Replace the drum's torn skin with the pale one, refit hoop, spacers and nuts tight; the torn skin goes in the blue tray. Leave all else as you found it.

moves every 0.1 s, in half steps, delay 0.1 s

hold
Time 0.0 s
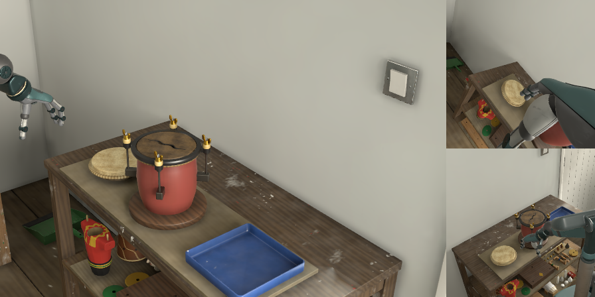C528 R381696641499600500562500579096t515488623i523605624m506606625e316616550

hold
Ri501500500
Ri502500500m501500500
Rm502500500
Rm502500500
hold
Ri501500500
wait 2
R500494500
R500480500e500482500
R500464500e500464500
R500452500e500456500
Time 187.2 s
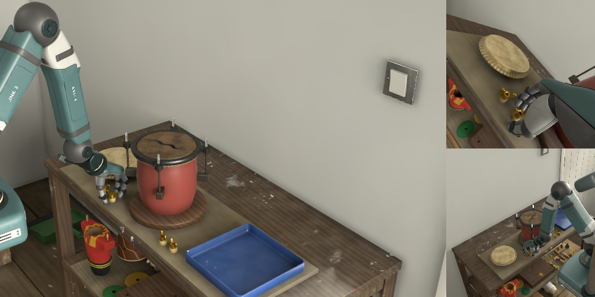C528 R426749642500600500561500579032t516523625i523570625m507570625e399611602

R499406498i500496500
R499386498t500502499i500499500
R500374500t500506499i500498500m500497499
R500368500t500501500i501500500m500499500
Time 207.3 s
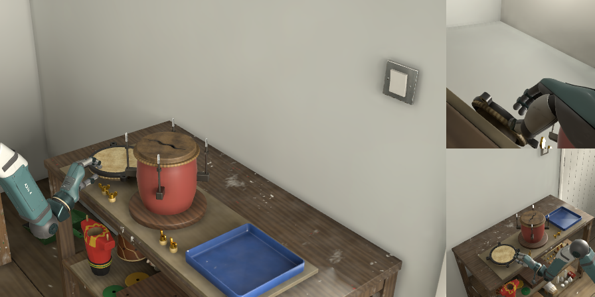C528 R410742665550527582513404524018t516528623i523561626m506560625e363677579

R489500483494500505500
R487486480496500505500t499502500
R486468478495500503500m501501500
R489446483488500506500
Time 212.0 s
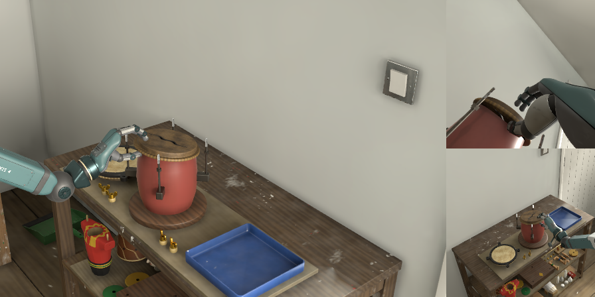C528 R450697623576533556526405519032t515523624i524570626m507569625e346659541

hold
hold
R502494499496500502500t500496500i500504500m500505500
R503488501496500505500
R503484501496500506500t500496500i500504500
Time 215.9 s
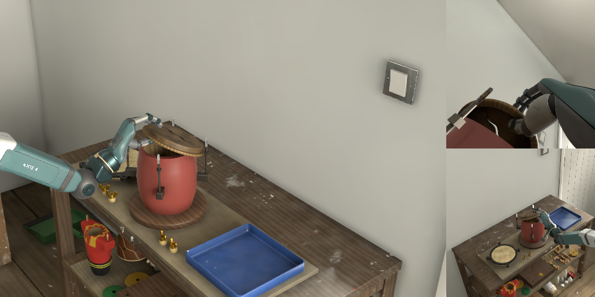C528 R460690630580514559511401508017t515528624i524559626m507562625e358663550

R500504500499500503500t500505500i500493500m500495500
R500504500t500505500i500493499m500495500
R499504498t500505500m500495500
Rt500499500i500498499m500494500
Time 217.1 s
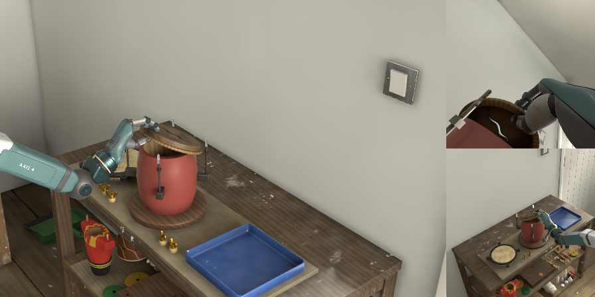C528 R458690629579515559512401509001t515537623i524553626m507553625e356662549

R485480488
R485472488
R484462486
R485456488
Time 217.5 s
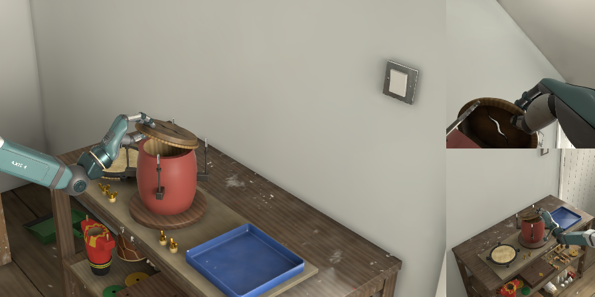C528 R456685627579516559513401509003t515535624i525552626m507554625e352661546

R489450492
R497446499
R500442500
R499442498t503509497i498494498m499497498
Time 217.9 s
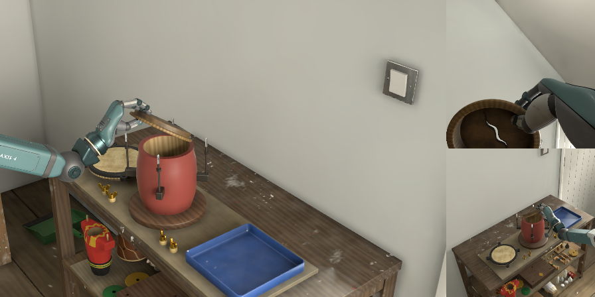C528 R454674626579516559513401509000t514536623i524550625m507552624e346659541

R499446498
R499450498
R500470500
R500488500
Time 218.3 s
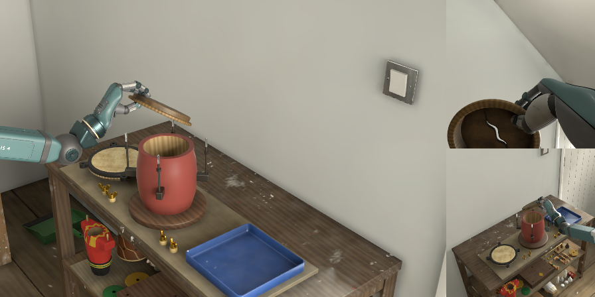C528 R454663625579516559513401510000t514537623i524550625m506552624e343659539

hold
hold
R521500480502506499500
R543500460502512499500
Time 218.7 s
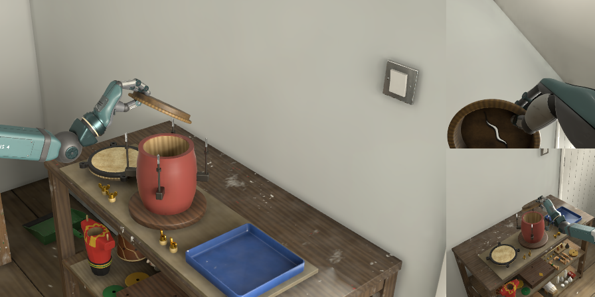C528 R454663625580516558513401509000t514536623i524550625m506552624e343659539

R561500444500516500500i497493497
R572500434500518500500
R577502427500520500500
R580500423500520500500
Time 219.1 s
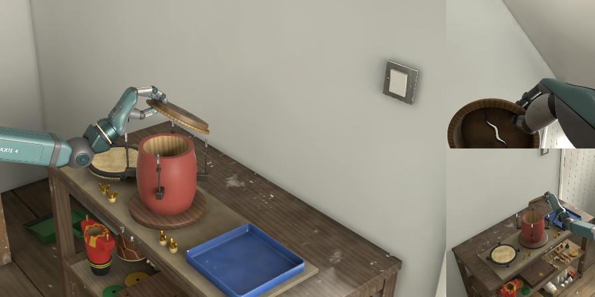C528 R468663613586516549514401508000t514536623i523550625m506552624e346659540

R580500423500520500500
R580500423500518500500
R580500423500518500500
R580500423500518500500
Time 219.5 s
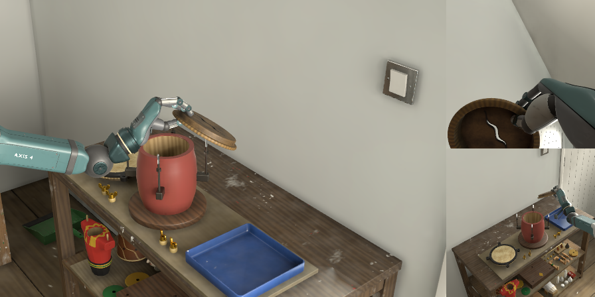C528 R485663597592516536515401506000t514537623i523550625m506552624e353661541

R582502422500518500500
R580506423500518500500
R575522426499516503500
R568540431499514507500
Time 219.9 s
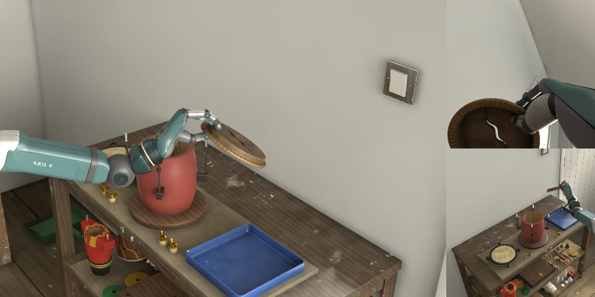C528 R502664581595517525516401504000t514537623i523550625m506552624e364664541

R554566448497510513500
R535586464497508515500
R519598479496504518500
R507604492495502521500t502509498m500498499
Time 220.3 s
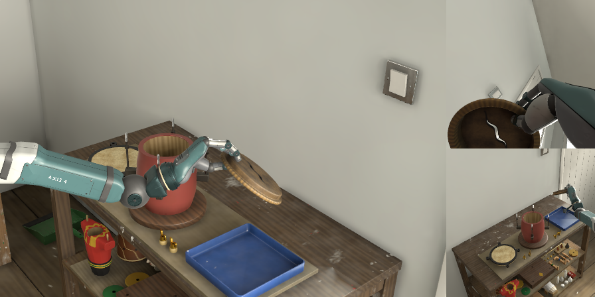C528 R512680571595527518526404505000t514537623i523550625m506552624e372667540

R502604499495500521500
R502600499497500520500
R502586499497500517500
R500568500498500514500
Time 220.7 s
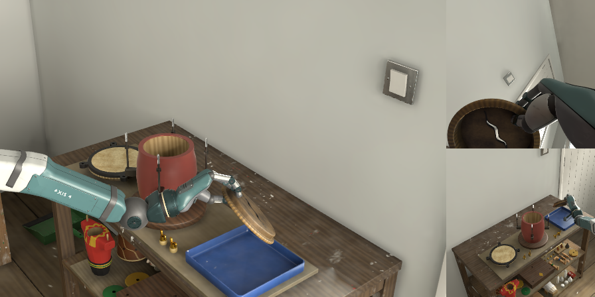C528 R513703570590541517540409507000t514537624i523551625m506552624e376669541

R500536500
R500512500499500503500
hold
hold
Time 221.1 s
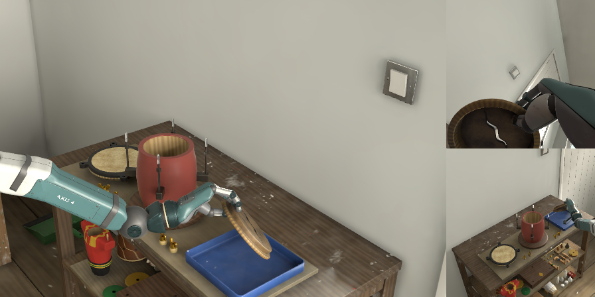C528 R513710570588545516544411508000t514537624i523551625m506553624e378670541

R521500503
R540506504
R542520503
R530528502500500500500
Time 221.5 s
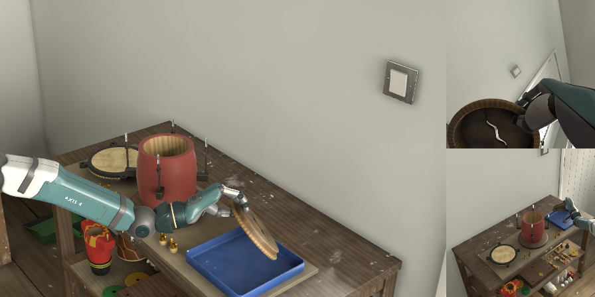C528 R518711571588546516545411508000t514537624i523551625m506553624e381672542

R516532501
R504534500
R498528501
R500520500
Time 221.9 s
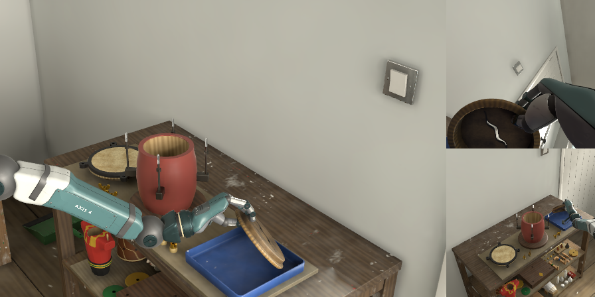C528 R521718571588546516545411508000t514537624i523551625m506553624e387676543

R500510500
hold
hold
Rt501508498i499492497
R499502498t501506498i499494498
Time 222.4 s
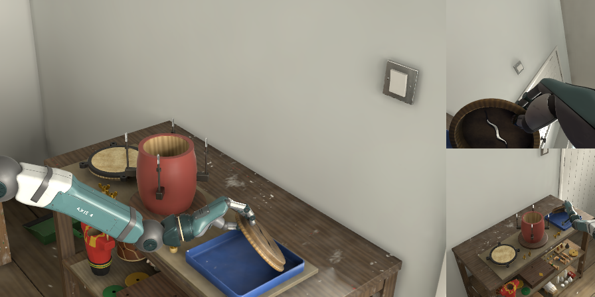C528 R521720571588545516545411508000t514537623i523551625m506553624e388677543

R489510497t500502499i500498499m500499499
R479518495499500503500t500499500i499501500m500501500
R477520494t500497500i500503500m500503500
R477520494500500504500t500495500i499505500m500505500
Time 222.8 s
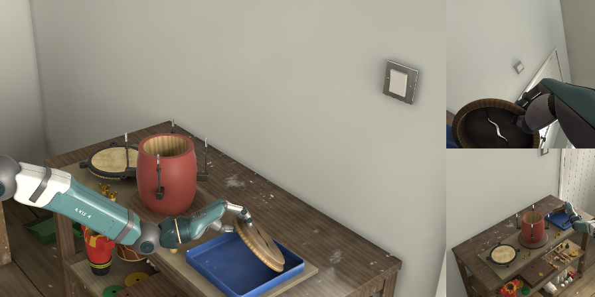C528 R519722570587546516545411508002t514536623i523552626m506553624e387676543

R475520495498500505500t501482500i500524500m500520500
R476520497t502467500i500533499m500528501
R483518497498500505500t502461498i500526500m500526501
R492516497498500510500t501478499i500517499m500517500
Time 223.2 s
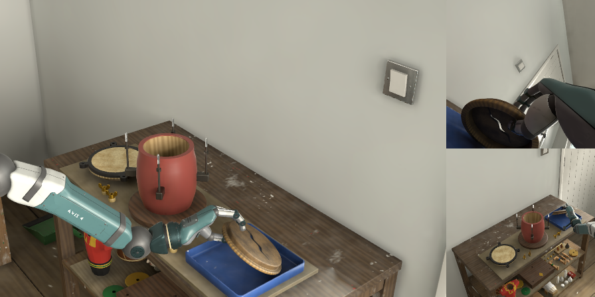C528 R513726569586548515547412509037t515519624i523571626m506571625e385675542

R495512498498500510500t500494500m500508500
R493512499498500510500t501505501
R493512499498500510500t501505501
R495512498498500510500t499504500
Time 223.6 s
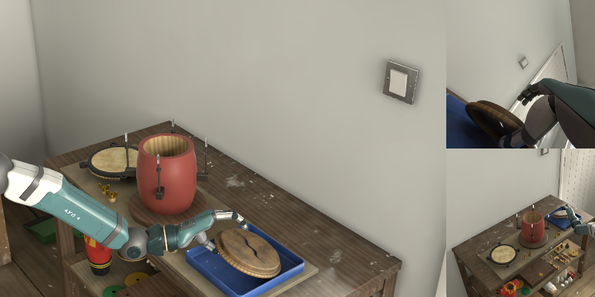C528 R512729569583553515552415510075t516498624i523588625m506587625e383674542

R497512499499500512500
R500512500497500513500
R500510500497500515500
R502512499497500515500
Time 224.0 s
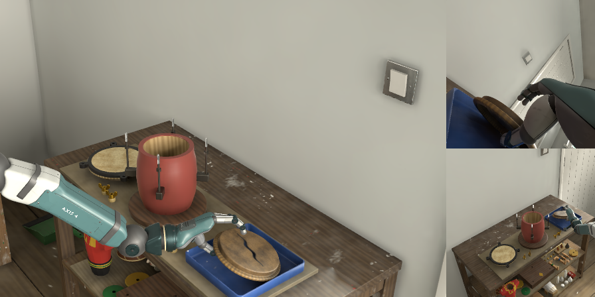C528 R511733569578561514560421511071t515502624i523588625m506588625e382673542

R502512499497500515500
R503512501497500515500
R503510501497500515500
R503512501497500515500
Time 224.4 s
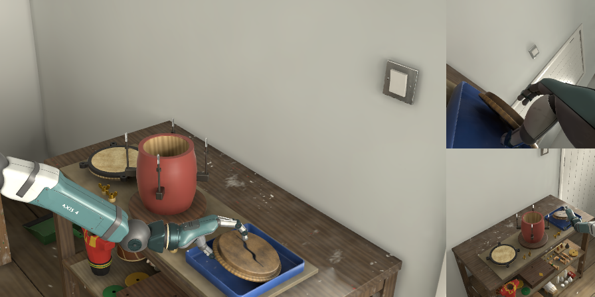C528 R511736569570570513569428513071t515502624i523588625m506588625e381672542

R504512500498500514500
R505512502498500514500
R505512502497500517500
R505512502497500515500
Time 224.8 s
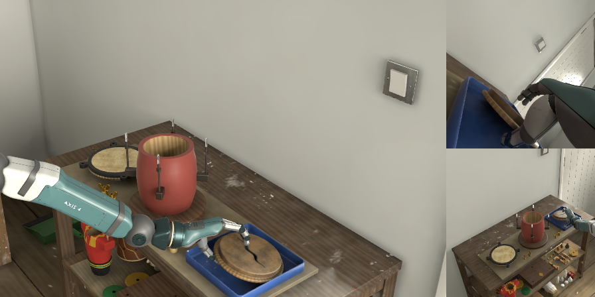C528 R511739569562577511576437514071t515502624i523588625m506588625e382673542

R503512501497500513500
R502510499497500513500
R502508499497500513500
R500508500497500513500
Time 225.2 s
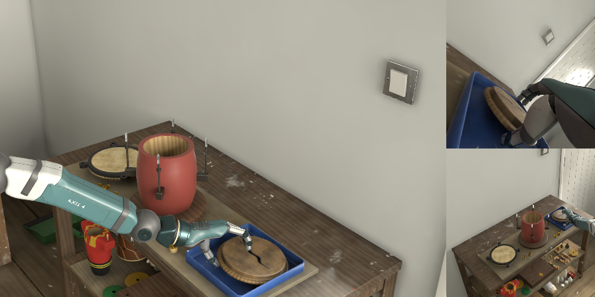C528 R512742569554584510583446515071t515502624i523588625m506588625e383674542

R500510500497500513500
R500508500499500512500
R500504500499500507500
hold
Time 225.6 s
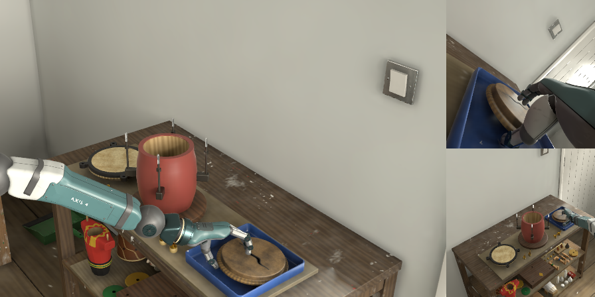C528 R512744569546589508587454516071t515502624i523588625m506588625e384674542

hold
hold
R495500498
R490498498t500500501
R489494497
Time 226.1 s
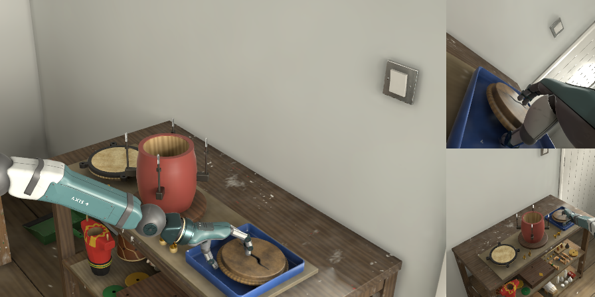C528 R511744569545589508588455516070t515503624i523588625m506588625e384674542

R489492497
R487490497t500502500
R486484498t500503499
R486472498
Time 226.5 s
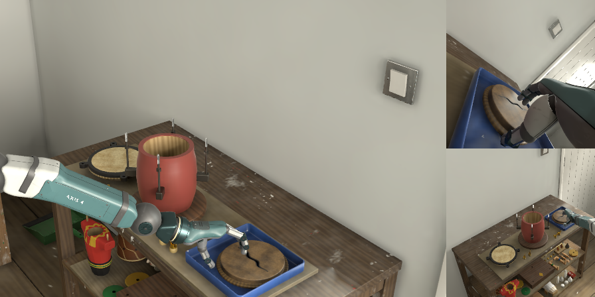C528 R509742568545589508588454516070t515503625i523588625m506588625e382672542

R485462497
R482456496500500500500
R479452495501500497500
R468450494503500487500
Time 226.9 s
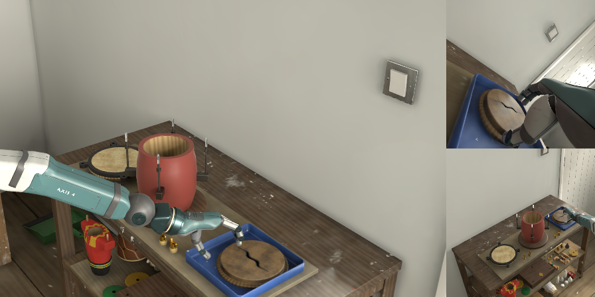C528 R505735568545589508587454516068t515505624i523588625m506588625e376669541

R461454493504500482500
R472470494503500487500
R490490498500500496500
hold
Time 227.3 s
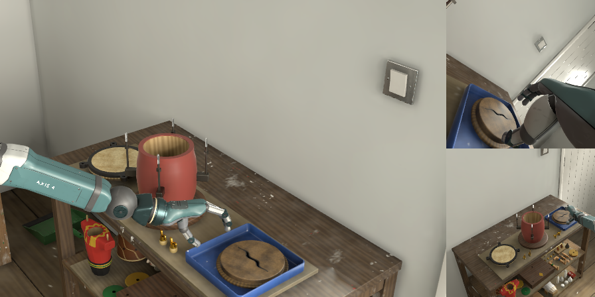C528 R499725566553584510583446515068t515505624i523588625m506588625e367665539

hold
R478500518501496497500t500507500i500493500m500494500
R453500535501492493500t500513500i500487500m500488500
R430498552503488487500t500513500i501487500m500488500
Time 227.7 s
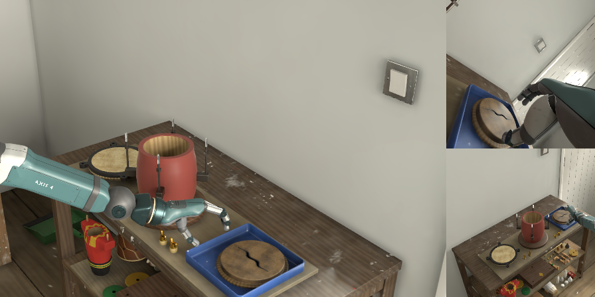C528 R497726568554583510582445516066t515506624i523587625m506587625e366664539

R421500561504486487500t500511500i500488500m500488500
R415502566504484487500t500508500i500495500m500495500
R413500567504482487500t500502500i500495500m500495500
R411500568505482488500t500502500
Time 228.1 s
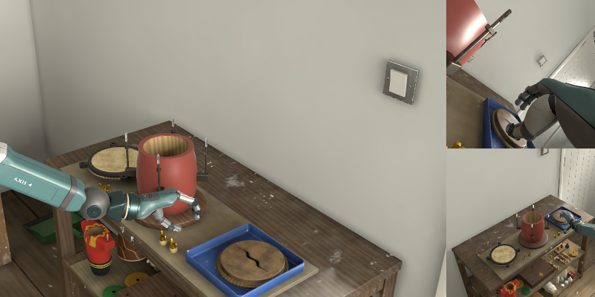C528 R481725580561577518574436522037t515520624i524572625m506573625e355661539

R411502568505482488500t500499500i500499500m500499500
R411502568505480488500t501507499i500497500m500496499
R412502570507480487500t500502500i500499500m500498500
R414500573508478489500t501509498i500495499m500495498
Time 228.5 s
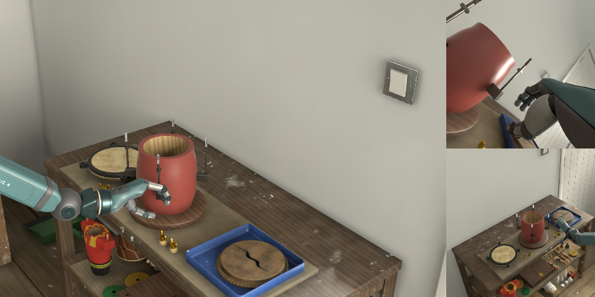C528 R462725594565570529564429529033t515522624i524570625m506570625e345659537

R416500574506478490500t500499500i500501500m500501500
R419502575506476490500
R419502579507476492500t499496501m500503501
R424504584508476494500
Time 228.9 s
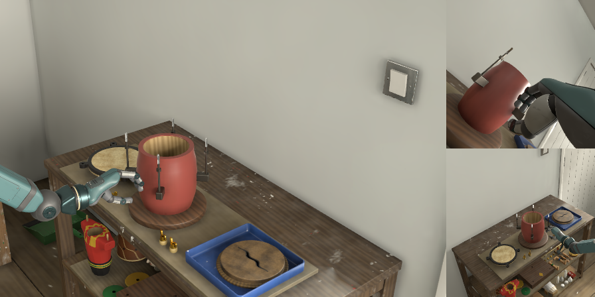C528 R445725609565563542552422535028t516526623i524569625m506568625e340659536

R426502585508476494500
R430504587506476495500
R431504589506476495500
R433504593506476495500
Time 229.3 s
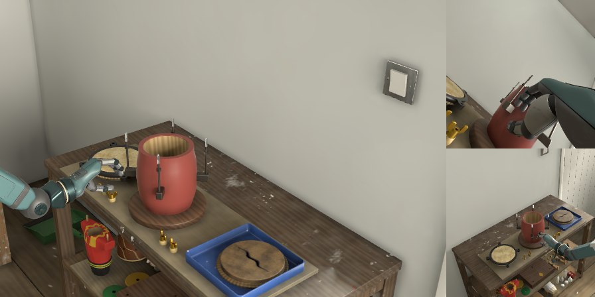C528 R432725624561558554543418539031t515524624i524570625m506570625e341659539

R433504593504476495500
R435504592505476497500
R435504589505478497500
R444502580505480497500
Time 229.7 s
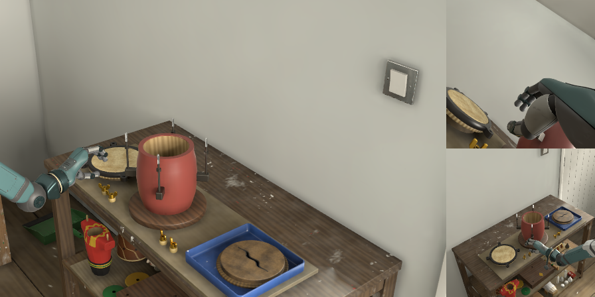C528 R416726646552553567532415542031t515524624i524570625m506570625e345660546

R454502564505486497500
R472502537504492500500
hold
R496500502500498500500
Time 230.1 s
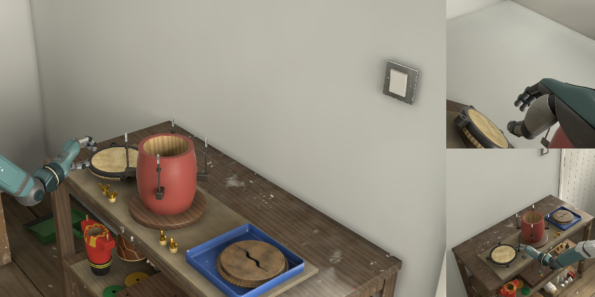C528 R407726659545550574526413543031t515524624i524570625m506570625e347662553

R498500501
R499504503
R502524504504500498500
R504546507509500495500
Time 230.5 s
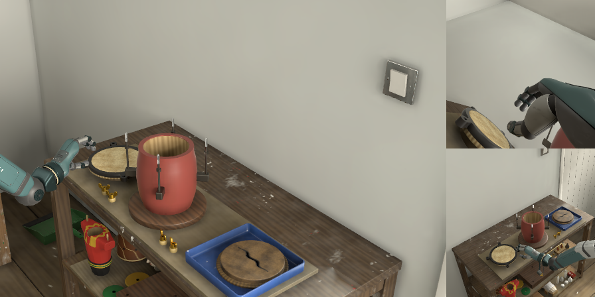C528 R407726659545550574526413543031t515524624i524570625m506570625e347662553

R505558509511500495500
R505562509510500493500
R507562510510500493500
R510558515511500495500
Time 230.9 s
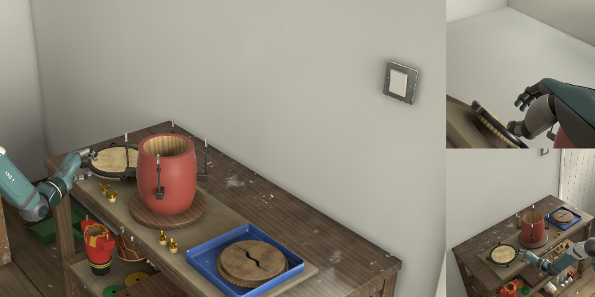C528 R408737661547543577522410537031t515524624i524570625m506570625e355667566

R513536520507500496500
R515514526504500498500
R515502526
R514502524
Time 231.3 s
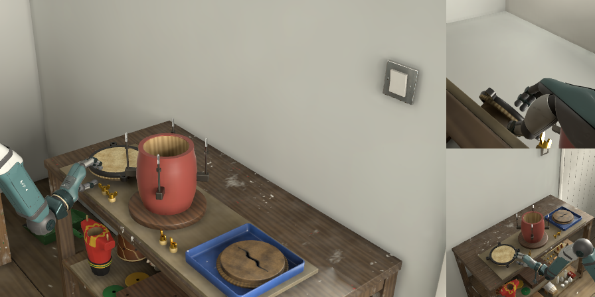C528 R411745665548537579519407532031t515524624i524570625m506570625e361674576

R507494514505500497500
R503486505512500494500
R499480498515500490500t500499501
R498478496515500490500t501500501
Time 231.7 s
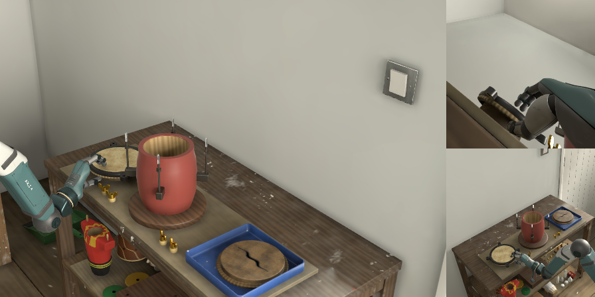C528 R412744669548533581517406528031t515523624i524570625m506570625e363677578

R498478496516500492500
R499480498516500492500
R499480498515500490500
R498482496515500490500t500502499
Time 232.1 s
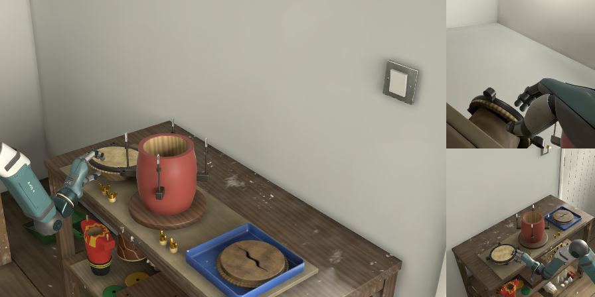C528 R412739668550520584511402517032t515522625i524570625m506570625e364678580

R499488498
R500496500504500498500t500502499
hold
Rt500502500
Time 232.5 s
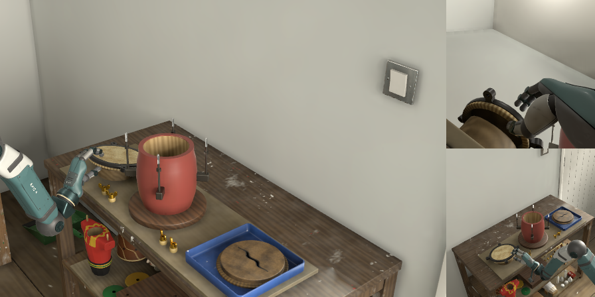C528 R412736668551512585506401511031t515523624i524570625m506570625e365680582

Rt500501500i500496500m500495500
Rt499500500
Ri500496500
Ri500495500m500495500
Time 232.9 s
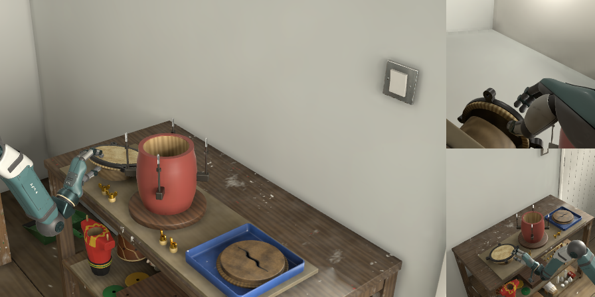C528 R412736668551512585506401510028t515524624i524566625m506566625e365680582

Rm500495500
Ri500495500m500495500
Ri500495500m500495500
Ri500495500m500495500
